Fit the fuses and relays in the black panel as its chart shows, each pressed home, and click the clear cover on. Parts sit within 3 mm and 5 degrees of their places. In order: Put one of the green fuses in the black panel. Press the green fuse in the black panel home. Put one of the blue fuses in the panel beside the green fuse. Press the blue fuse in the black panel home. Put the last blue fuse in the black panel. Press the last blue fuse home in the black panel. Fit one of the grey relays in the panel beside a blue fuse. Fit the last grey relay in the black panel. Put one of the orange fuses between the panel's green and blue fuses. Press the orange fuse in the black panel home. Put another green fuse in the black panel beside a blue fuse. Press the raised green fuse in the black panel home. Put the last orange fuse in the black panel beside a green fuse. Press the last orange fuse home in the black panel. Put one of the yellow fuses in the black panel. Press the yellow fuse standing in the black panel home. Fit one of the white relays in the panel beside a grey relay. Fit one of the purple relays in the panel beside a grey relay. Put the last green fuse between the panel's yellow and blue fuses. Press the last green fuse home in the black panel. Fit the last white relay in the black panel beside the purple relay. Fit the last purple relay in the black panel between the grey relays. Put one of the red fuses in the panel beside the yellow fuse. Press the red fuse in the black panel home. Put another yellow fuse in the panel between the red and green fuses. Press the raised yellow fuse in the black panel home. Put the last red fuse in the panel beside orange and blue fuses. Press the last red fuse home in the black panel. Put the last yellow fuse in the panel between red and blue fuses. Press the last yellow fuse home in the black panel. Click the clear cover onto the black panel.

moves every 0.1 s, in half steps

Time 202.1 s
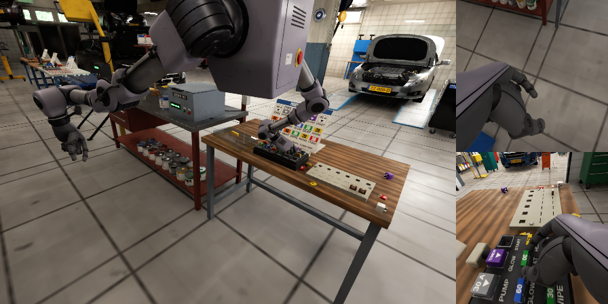C527 R595638531547576545561509422014t514528624i522569626m505545562r488543555l472540551e597552483 L358603428523582447511444418024t515480624i523427625m505456574r489460566l473462559e420535405

R500478500t500497500i500503500
Rt500495501i500502500m500499504r500498504l500499503
R500500500t501495501i500501500m500498507r500497506l501498505
Rm500498508r500497507l501498506
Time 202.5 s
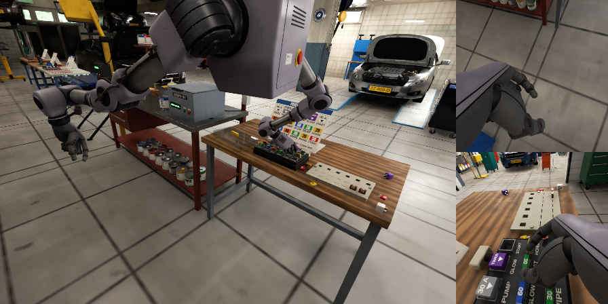C527 R595635531547576545561509422018t514524624i523571626m505544566r488541559l473539553e599550484 L358603428523582447511444418024t515480624i523427625m505456574r489460566l473462559e420535405

Rm500500506r500499506l500499505
Rm500501505r500500504
R500500502498502502500t500504500i500496500r500500503l500500502
R503498504495504507500t500508500i499493500m500500502
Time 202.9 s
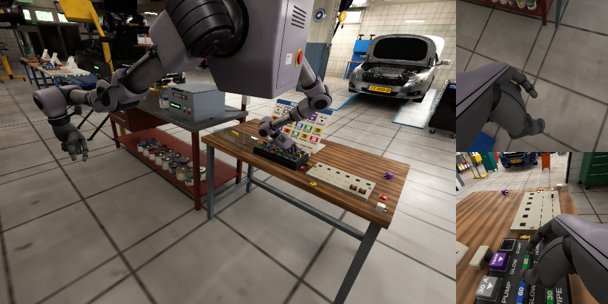C527 R595635532546577544561509421018t515523624i523570626m505544573r489540565l473538558e599549485 L358603428523582447511444418024t515480624i523427625m505456574r489460566l473462559e420535405

R505496503490504512500t500511500i499490500l500500501
R505496503489506514500t500510500i499490500
R503498504487508517500t500504500i499494500
R503498504485508517500t500503500i500496500
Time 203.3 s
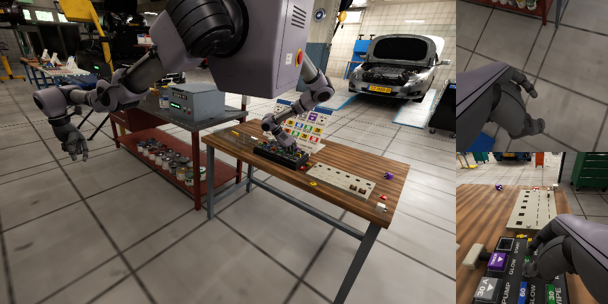C527 R596635532540584536556508418001t515535624i521559626m505543574r489540566l473538559e603541493 L358603428523582447511444418024t515480624i523427625m505456574r489460566l473462559e420535405

R505496503485508517500t501506498i500493497m500500499r500500499
R505496503487508517500t500501500i500499500m500500501r500501500
R505498505489506516500m500500501r500500501
R505498503489506514500t499498501r500500501
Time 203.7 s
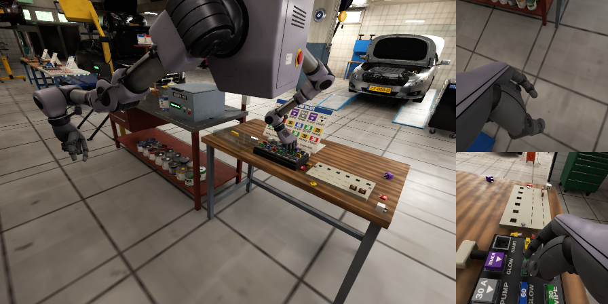C527 R597634532531592526551507414000t515537624i521556626m505543575r489540566l473538559e605530504 L358603428523582447511444418024t515480624i523427625m505456574r489460566l473462559e420535405

R502502502492504510500
R500508502m500500499
R500514498
R500516498
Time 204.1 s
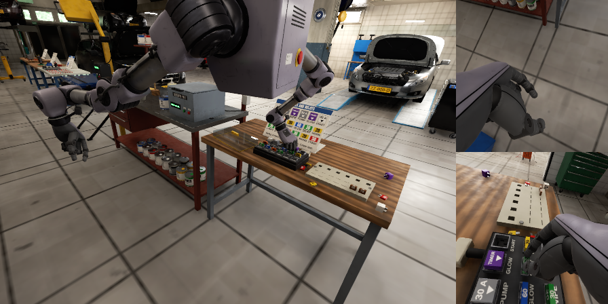C527 R597636532527594522549506413000t515535625i521557626m505543574r489540567l473538559e604529505 L358603428523582447511444418024t515480624i523427625m505456574r489460566l473462559e420535405

R498516500t501501500
R498518498i500499500
R498516498
hold
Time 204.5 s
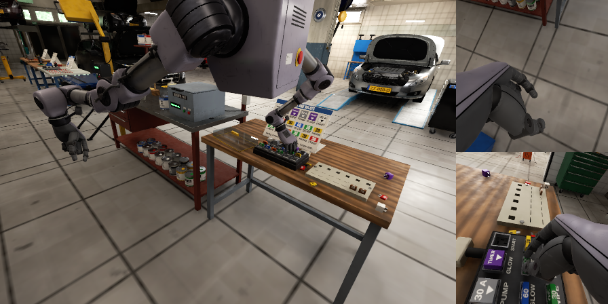C527 R597637532528594522549505413000t514534625i521556625m505543574r489540567l473538559e604531503 L358603428523582447511444418024t515480624i523427625m505456574r489460566l473462559e420535405

Rt501503499i500501500
Rt501504499
Ri500502500
R498508500t501501499i500505501
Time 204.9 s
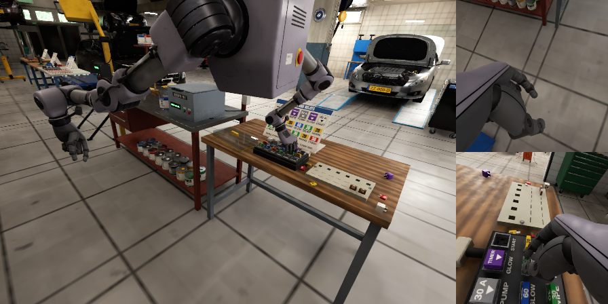C527 R597637533528593522549505413001t514534625i521556625m505543574r489540567l473538559e604532503 L358603428523582447511444418024t515480624i523427625m505456574r489460566l473462559e420535405

R498500500t501497499i501510501
R498488500t501492499i501515501
R500472500t501488499i502519500
R499464494509508496500t500488500i501510500
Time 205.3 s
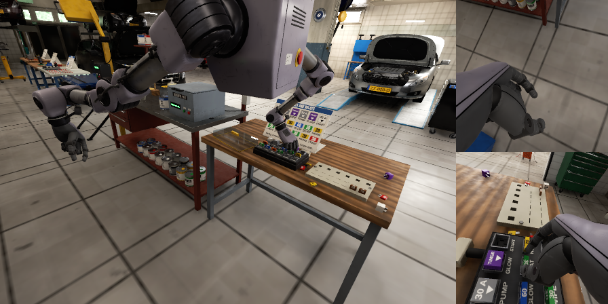C527 R597634532527594522549506413014t516527624i523571626m505543574r489540567l473538559e604526507 L358603428523582447511444418024t515480624i523427625m505456574r489460566l473462559e420535405

R493468485528524487500i500503500
R489480476543538478500
R488490472550544476500
R489496474557548477500i500499500
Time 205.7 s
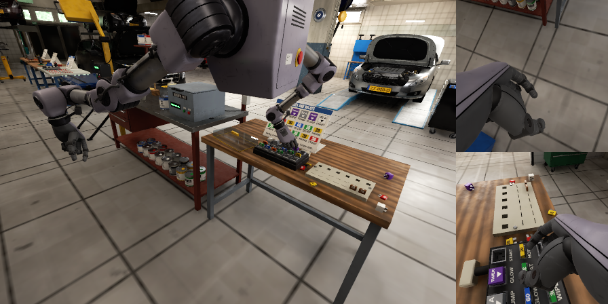C527 R596628529547579538529527408024t515520624i523574626m505543574r489540567l473538559e607524505 L358603428523582447511444418024t515480624i523427625m505456574r489460566l473462559e420535405

R489500476557548479500
R487504476557548481500
R487504476560548482500
R489504476562548484500
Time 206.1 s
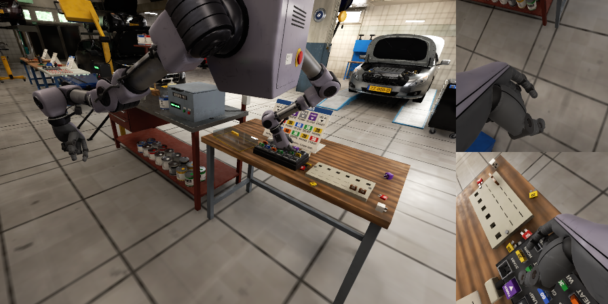C527 R594628524573551545503563423024t515519624i523573626m505543574r489540567l473538559e607538489 L358603428523582447511444418024t515480624i523427625m505456574r489460566l473462559e420535405

R492506477561546486500
R490508480563546490500
R490506480564546492500
R492506481564544494500
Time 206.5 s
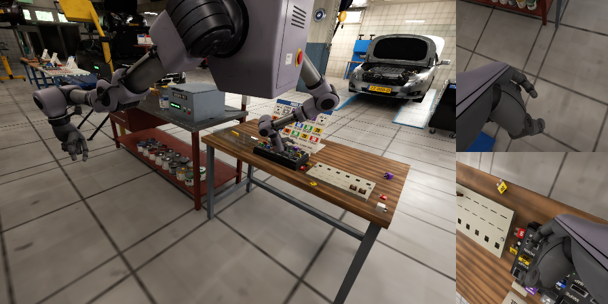C527 R593628519591525532488592462024t515519624i523573626m505543574r489540567l473538559e603549476 L358603428523582447511444418024t515480624i523427625m505456574r489460566l473462559e420535405

R493508483564542496500
R492508481567544499500
R492506481565542502500
R492506481566540504500
